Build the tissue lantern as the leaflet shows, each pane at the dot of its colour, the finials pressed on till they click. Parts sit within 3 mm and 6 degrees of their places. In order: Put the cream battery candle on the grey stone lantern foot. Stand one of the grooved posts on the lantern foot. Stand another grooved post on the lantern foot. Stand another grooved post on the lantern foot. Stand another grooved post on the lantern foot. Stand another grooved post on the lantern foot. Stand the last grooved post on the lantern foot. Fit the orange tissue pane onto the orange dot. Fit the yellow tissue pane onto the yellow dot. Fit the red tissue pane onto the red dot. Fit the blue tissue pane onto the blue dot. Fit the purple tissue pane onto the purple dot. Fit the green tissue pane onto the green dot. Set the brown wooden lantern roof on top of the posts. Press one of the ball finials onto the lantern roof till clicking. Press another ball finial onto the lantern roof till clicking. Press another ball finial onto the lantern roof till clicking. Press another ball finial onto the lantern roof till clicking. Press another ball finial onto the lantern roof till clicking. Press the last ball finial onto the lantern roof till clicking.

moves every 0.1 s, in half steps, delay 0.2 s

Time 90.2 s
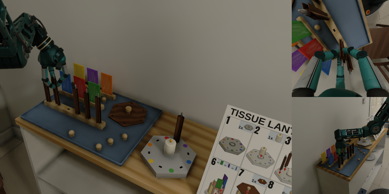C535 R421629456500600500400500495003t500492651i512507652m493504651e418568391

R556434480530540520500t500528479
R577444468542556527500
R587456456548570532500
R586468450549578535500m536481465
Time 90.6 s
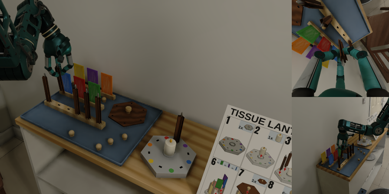C535 R431615453489597523403484521003t500492650i512507652m493504651e426575380

R580480448545584537500i461477461m536481465
R573490448539588538500m536481465
R565498449532588540500t501527480m536481465
R559502452527590541500t501527480m536481465
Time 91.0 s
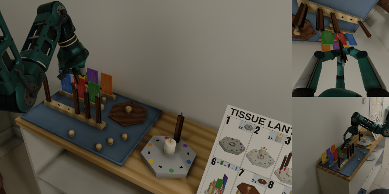C535 R447609444490581557433452556003t500492650i512507652m493504651e431580364

R557506458521590541500t501527480m536482465
R555510464517590543500t501527480m536482465
R554512469513590545500t501527480m536482465
R555514471510590546500t501527480i460477460m536482465
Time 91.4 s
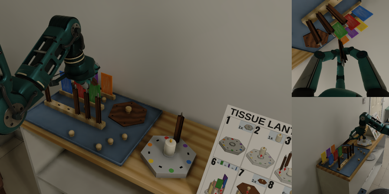C535 R462610434514568572505427568003t500492650i512507652m493504651e430581348

R556516473507592546500t501527480m536482465
R559514472506592548500t501527480m536482465
R560514471503590548500t501527480m536482465
R563512468501590548500t501527480m536483465
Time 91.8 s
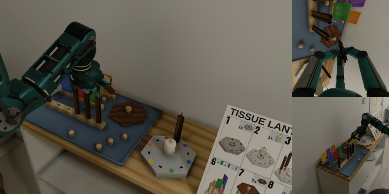C535 R473613428534572561562434543003t500492650i512507652m493504651e430581348

R568512464498590549500t501527480m536483465
R574510459495590549500t501527480m536483465
R582510452491590548500t501527480m536483465
R587510443489590547500t501527480i460477459m536483466
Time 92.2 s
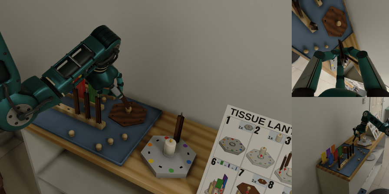C535 R487616420538585535593464488003t500492650i512507652m493504651e435581353

R591512431487586546500t501527481m536483466
R592516422488580541500t501527481m536483466
R576530430491564531500t501526481m536483466
R551544446493544520500t501526481m536484466
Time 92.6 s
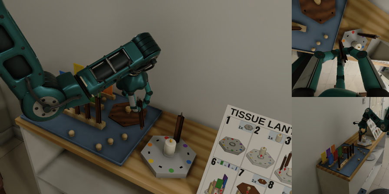C535 R506619407519598508574491433003t500492650i512507652m493504651e450578359

R525546471495522509500t501526480m536484466
R507538490t501526481m536484467
R500522500500500497500t501526481i460477458m536484466
R499508502500500497500t501526481m536484466
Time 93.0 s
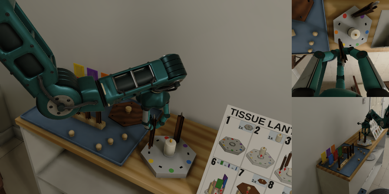C535 R515628397506600500553497415003t500492650i512507652m493504651e459575358

Rt501526481m536484467
Rt501526481m536484467
Rt502526482m536484467
Rt502526482m536484467
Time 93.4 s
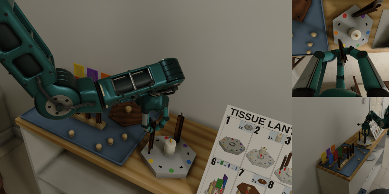C535 R515629397507600500553496415003t500492650i512507652m493504651e459575358

Rt502526482m536485467
Rt502526481i459477457m536485467
Rt502526481m536485467
Rt502526482m536485467
Rt502526482m536485467
R499500502497500500500t502525482m536485468
R498500503493500500500t502525482m536485468
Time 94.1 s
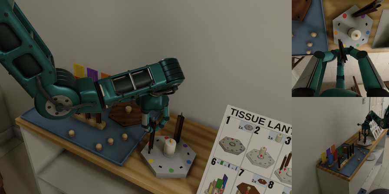C535 R515629397507600500553496415003t500492650i512507652m493504651e459575358

R499504504t502525482m536485468
R500506503t502525482m536485468
R500508500t502525482m536485468
R500510500t502525482i459477456m536486468
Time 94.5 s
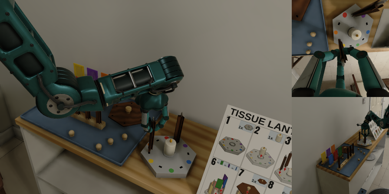C535 R515630397507600497553494415003t500492650i512507652m493504651e459575359

R498512499t502525482m536486468
R500512500t502525482m536486468
R500512500t502525482m536486468
R500510500t502525483m536486469
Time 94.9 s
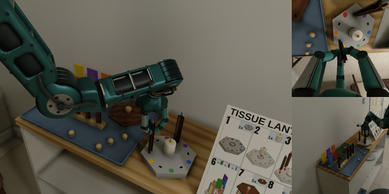C535 R515632397507600497553494415003t500492650i512507652m493504651e459575359

R500510500t502525483m536486469
R500512500t502525483m536486469
R500508500t502525483m536486469
Rt502525483m536486469
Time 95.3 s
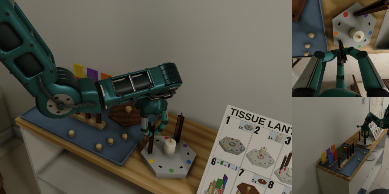C535 R515635397507600497553494415003t500492651i512507652m493504651e459575359

Rt502525483i459477455m536486469
Rt502524483m536487469
Rt502523484i460477460m535485470
Rt501512494i477487484m518493489
Rt500499500i499500500m501500500
R500498500i501500500m499500500
Rt500499500i501501500m499501500
Rt500499499i501500499m499501499
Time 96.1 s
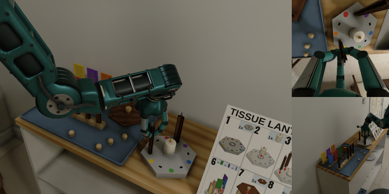C535 R515635397507600497553494415005t500491651i513507653m492505652e459575359

Rt500497499i501501499m498501499
R500486500t500489500i507504499m490506500
R500464500t500485501i511507499m487508501
R499442502500498500500i508505500
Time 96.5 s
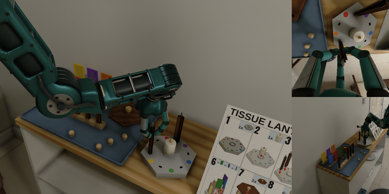C535 R515634397507600497553494415014t500486651i516509652m489507651e459575359

R496424505500496500500t500496501i501500500m496502501
R489434524503488500500t500497501i500500501m497502501
R477460550504474498500m498501500
R462490579505454494500i501501500
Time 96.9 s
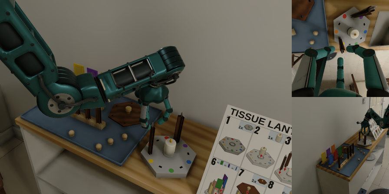C535 R514620399508600499557494418034t500475652i522513652m478512653e460575360

R454516603506434489500
R449534612504420485500
R446538613502410481500
R445536604503404477500
